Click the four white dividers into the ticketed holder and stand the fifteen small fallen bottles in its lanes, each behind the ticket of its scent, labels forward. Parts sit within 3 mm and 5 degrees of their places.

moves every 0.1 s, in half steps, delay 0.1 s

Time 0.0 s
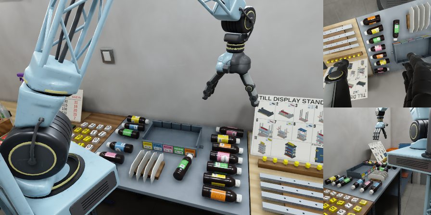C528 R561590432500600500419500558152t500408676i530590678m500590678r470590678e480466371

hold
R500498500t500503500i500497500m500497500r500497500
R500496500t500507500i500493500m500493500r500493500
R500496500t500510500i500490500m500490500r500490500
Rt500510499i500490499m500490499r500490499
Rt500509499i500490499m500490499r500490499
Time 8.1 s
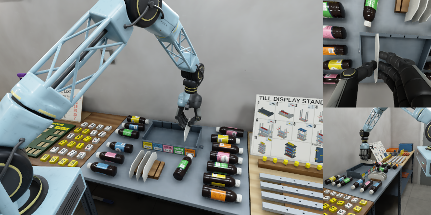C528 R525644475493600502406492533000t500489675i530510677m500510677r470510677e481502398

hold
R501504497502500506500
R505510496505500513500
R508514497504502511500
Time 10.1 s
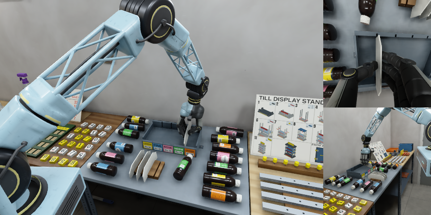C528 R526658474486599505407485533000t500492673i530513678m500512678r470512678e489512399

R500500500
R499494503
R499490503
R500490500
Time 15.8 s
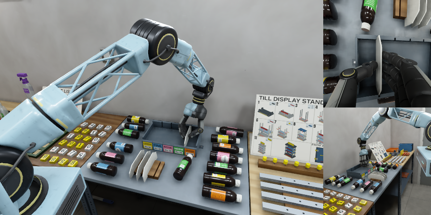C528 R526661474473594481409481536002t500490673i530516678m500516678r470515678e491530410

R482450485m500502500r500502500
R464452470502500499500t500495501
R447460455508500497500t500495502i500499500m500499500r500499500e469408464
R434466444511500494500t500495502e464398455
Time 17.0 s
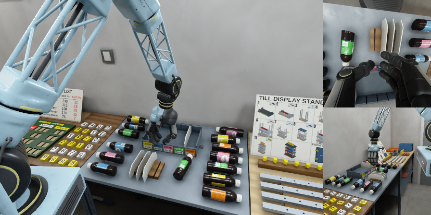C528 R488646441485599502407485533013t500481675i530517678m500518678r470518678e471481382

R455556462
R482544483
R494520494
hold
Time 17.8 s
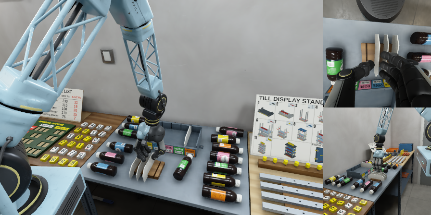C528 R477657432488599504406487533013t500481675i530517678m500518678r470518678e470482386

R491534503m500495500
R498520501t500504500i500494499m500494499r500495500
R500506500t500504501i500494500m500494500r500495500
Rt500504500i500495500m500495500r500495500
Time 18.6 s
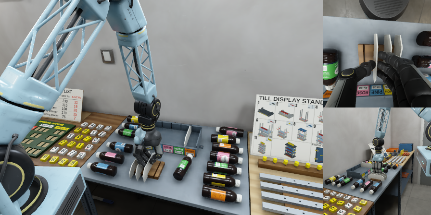C528 R475664433493600503406492533001t500484676i530509678m500509678r470509678e466486395

R507474508t500527485i500486494m500487494r500488494
R515450520t500526486
R535438545
R555440568e489488491
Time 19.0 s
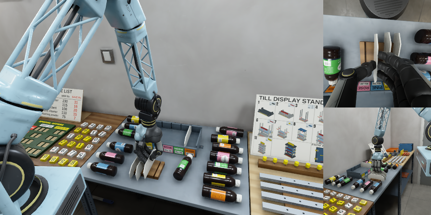C528 R476658435493600503406492533000t500487675i530508677m500508677r470509677e465483392

R570448586e499504504
R572460592
R574470593
R577478594
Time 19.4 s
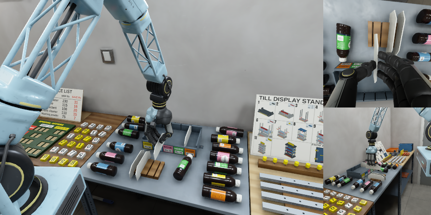C528 R489647452493600502406492533000t500487675i530508677m500508677r470509677e465483392

R575486595
R571492590
R559500575
R543504553
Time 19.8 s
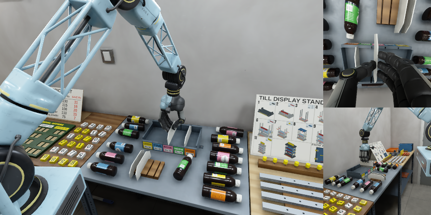C528 R506643472492600502406492533000t500487675i530508677m500508677r470509677e471493399

R522504526
R507502508
hold
hold
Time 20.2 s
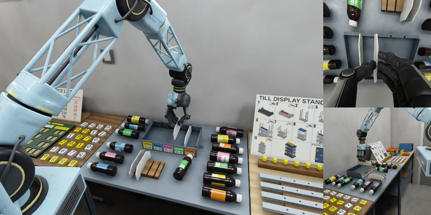C528 R512644479492600502406492533000t500487675i530508677m500508677r470509677e474498403

R500502500503500509500
R501504502504502518500
R503508501503502514500
R501510502
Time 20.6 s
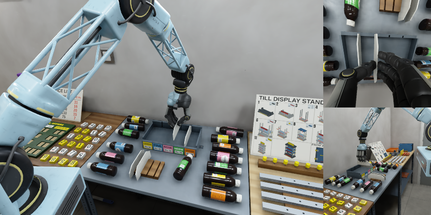C528 R511645479487599504407486533000t500487675i530508677m500508677r470509677e477500401

R496516499
R499518498
R501512497
hold
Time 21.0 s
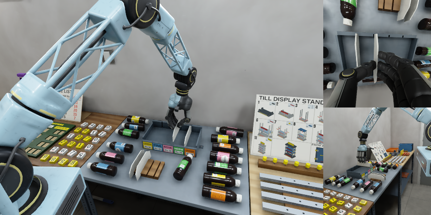C528 R511648479484599504407484533000t500487675i530508678m500508677r470509677e480503401

R500498500
hold
hold
hold
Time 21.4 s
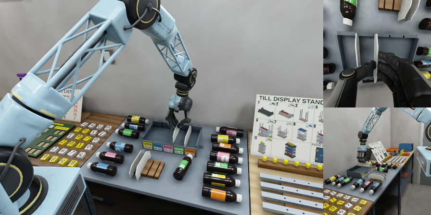C528 R511648479484599504407484533000t500487675i530508678m500508677r470509677e480503401

R501508502
R503518501
R503526501
R500526500
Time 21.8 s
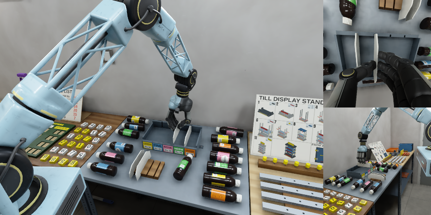C528 R512650479484599504407484533000t500487675i530508678m500508677r470509677e480504402

R500524500
R500522500
R500520500
R500520500
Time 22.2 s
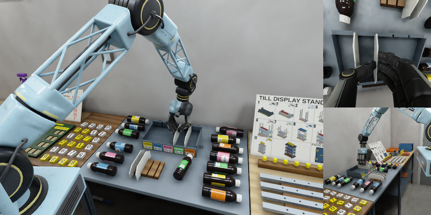C528 R512655479484599504407484533000t500487675i530508678m500508677r470509677e482508403

R500522500500500500500
R501526502
hold
hold
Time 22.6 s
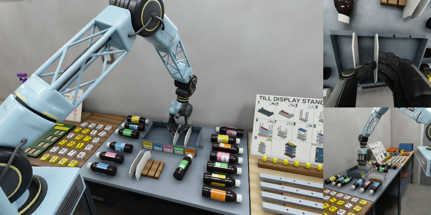C528 R512657479484599505407484533000t500488674i530508677m500509677r470509677e482508403

R500516500
R500506500
R501502502
R501498502
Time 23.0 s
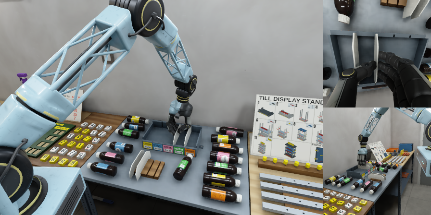C528 R512656479484599504407484533000t500488674i530508678m500509677r470509677e482508403

hold
R501498502
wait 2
R501502502t500513494i500493497m500493497r500493498
R501504502t500499500i500499500m500499500r500499500
Ri500501500m500501500r500501500
hold
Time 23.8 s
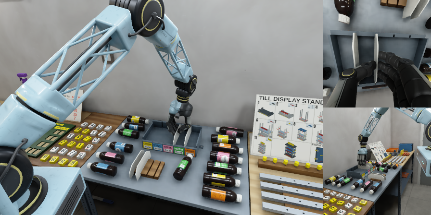C528 R512656479484599504407484533000t500486675i530509678m500509678r470510677e482508403

R500496500t500500499i500501500m500501500r500501500
R499482498t500499500i500501500m500501500r500501500
R493460492t500496500i500504500m500504500r500504500
R480444479t500496500
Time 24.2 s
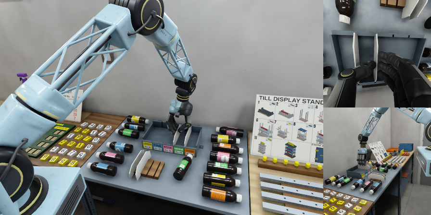C528 R512654479484599504407484533003t500485675i530511678m500511678r470512677e482507403

R452444453i500504500m500505500
R429456427t500498501i500504500m500504500r500503501e454420459
R415478413500498500500i500504500e452424457
R409498408499498498500t500499501e459438459
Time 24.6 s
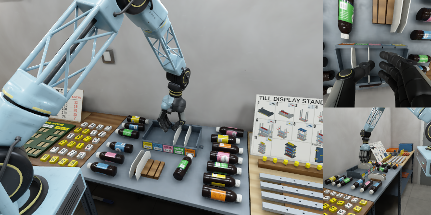C528 R500644468485599505407484533011t500481675i530515678m500516678r470515678e475493395

R411514408r500502500e467452465
R411522408e472462474
R412532410500500500500
R418540416
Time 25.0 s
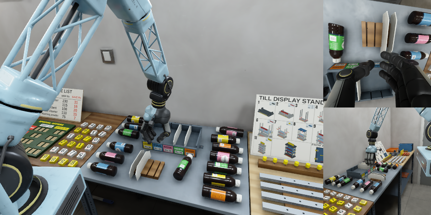C528 R481647448486599505407485533013t500481676i530518678m500517678r470517678e467482388

R437542435
R457540455
R478526478
hold
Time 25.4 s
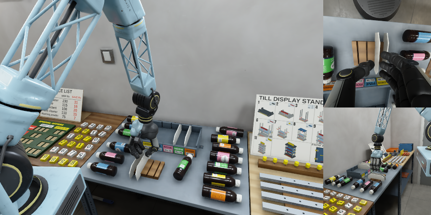C528 R469656435486599505407485533013t500481676i530518678m500517678r470518678e466481387

hold
hold
R495516504497498492500
R489530504495498487500t500501500i500498500m500499500r500499500
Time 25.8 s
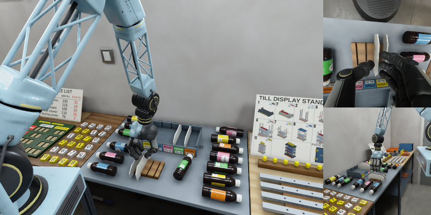C528 R469656435486599505407486533013t500481676i530518678m500517678r470518678e466481388

R487536505494500489500t500505500i500495500m500496500r500495500
R492534503497502492500i500495500
R498522501i500495500m500496500r500495500
Rt500505500i500495500m500495500r500495500
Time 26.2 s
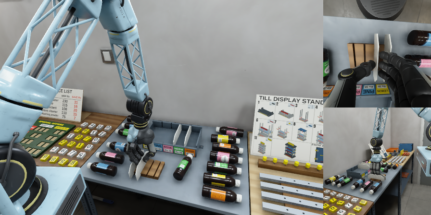C528 R467664435493600502406493533006t500484676i530514678m500514678r470514678e460485398

Ri500495500r500496500
Rt500502500i500495500m500496500r500495500
Ri500499500m500499500r500499500
Rt500511495i500495497m500495498r500495498
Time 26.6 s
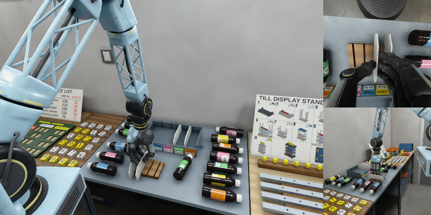C528 R467664436494600503406493533001t500486676i530510679m500510678r470510679e460485399

R500496500t500522489i500490494m500491495r500490495
R507476508t500528484i500485493m500487493r500486493
R513452521m500487494
R528438545t500526486
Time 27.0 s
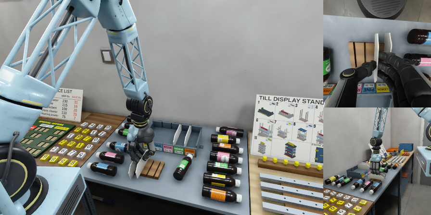C528 R468661437494600503406493533000t500488675i530509678m500509677r470509678e459484398

R545438571
R558448588
R562460595
R563470597501500502500
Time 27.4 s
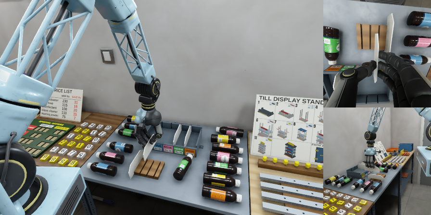C528 R477648452494600502406493533000t500488675i530509678m500509677r470509678e457480395

R565476598
R567484597
R562490595
R551500580
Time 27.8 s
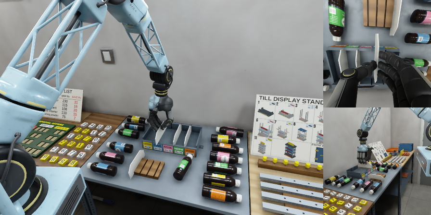C528 R491644474492600502406492533000t500489675i530510678m500510677r470510678e463488400

R537504557
R518504528
R505502509
hold
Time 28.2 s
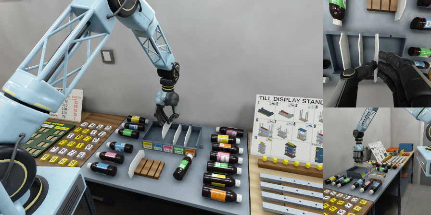C528 R498644484492600502406492533000t500489675i530510678m500510677r470510678e466496406

hold
R502500499503500508500
R502502499505498513500
R505506496504498511500
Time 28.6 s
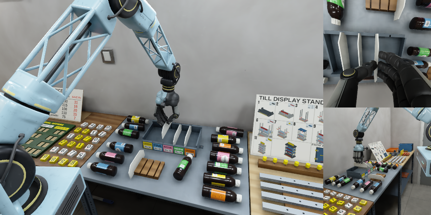C528 R498644484489599503406489533000t500489675i530510678m500510677r470510678e468496406

R499508498
R496514501
R498518501
Rt500524487i500484493m500486494r500485494
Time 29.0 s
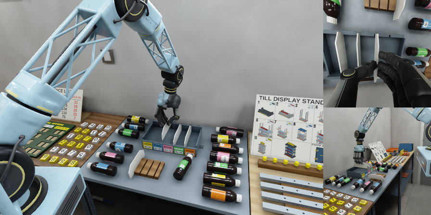C528 R498647484486599505406485532000t500489675i530510678m500510677r470510678e472499404

hold
hold
R500500500
R500502500
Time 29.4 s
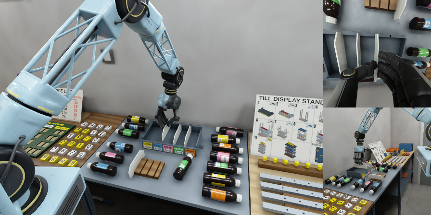C528 R498648484486599505406485532000t500489675i530510678m500510678r470510678e472499405

R501508502
R501516502498500501500
R501522502
R500524500
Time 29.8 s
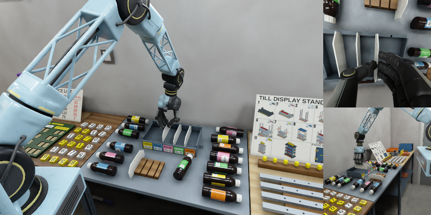C528 R498650484486599504406485532000t500489675i530510678m500510678r470510678e473501406

R500524500
R500522500
R499526498
R499530496
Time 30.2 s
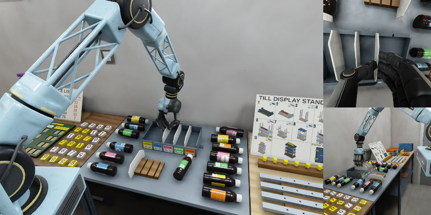C528 R499653484485599504406485532000t500489675i530509678m500510677r470510678e474504407

R499536496
R497540497
R497540497
R497538497
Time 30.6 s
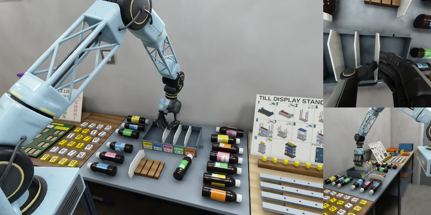C528 R499654485486599504406485532000t500491673i530510678m500511677r470510678e474504408

R499528496
R497520497
R497514497
R499510496
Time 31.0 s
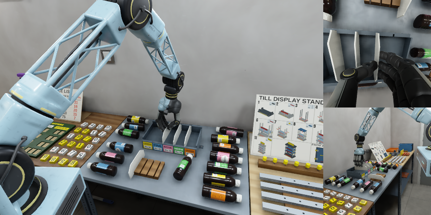C528 R499654485486599504406485532000t500490674i530511678m500511677r470510678e474504407

hold
hold
R497504497
R497498497
R499498496
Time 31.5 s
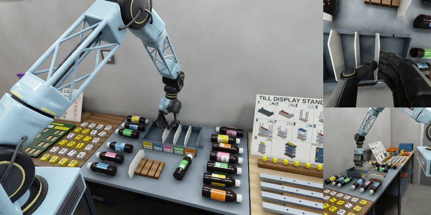C528 R499654485486599504406485532000t500490674i530511678m500511678r470510678e474504407

R499498496
hold
hold
R499494498504500501500
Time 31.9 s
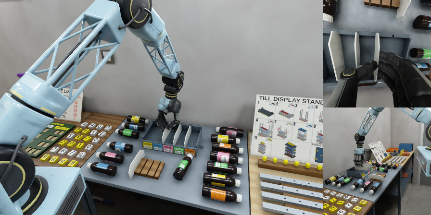C528 R498653484485599504406485532000t500490674i530510679m500511678r470510678e474503407

R499490498508500499500
R501490497508500499500
R502492499506500500500
R503500501
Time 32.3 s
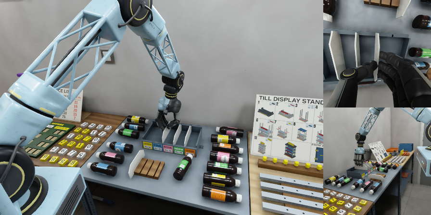C528 R498652484486599508406484531000t500490674i530510679m500511678r470510678e475501404

R500506500t500524487i500484493r500485493
R498510501
R500510500
R499506498
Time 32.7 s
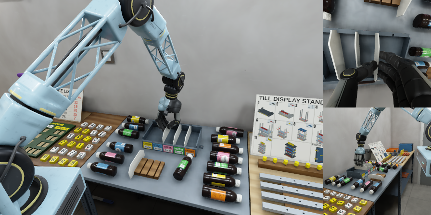C528 R498652484485599509406483531000t500490674i530510679m500511678r470510678e476502404

hold
R500500500
hold
R500502500
